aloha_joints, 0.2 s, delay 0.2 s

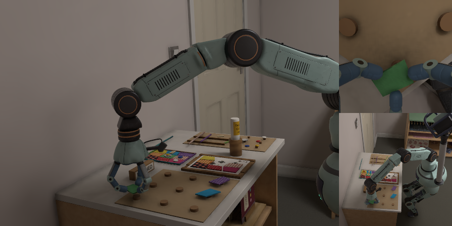R joints -34 51 56 -7 65 -58, 522 371 828, 0 0 -100, -8 100 0, 37, tips 0 -27 132, 22 14 132, -23 14 133. Torso joints 194. Base. Camera 51 1199 1253, 38 -90 -22, -93 -37 -7
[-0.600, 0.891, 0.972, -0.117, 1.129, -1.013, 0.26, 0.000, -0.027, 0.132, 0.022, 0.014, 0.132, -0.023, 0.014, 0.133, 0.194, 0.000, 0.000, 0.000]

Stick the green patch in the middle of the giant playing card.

[-0.569, 0.704, 1.235, -0.117, 1.048, -0.608, 0.16, 0.000, -0.025, 0.131, 0.020, 0.012, 0.131, -0.021, 0.012, 0.132, 0.194, 0.000, 0.000, 0.000]
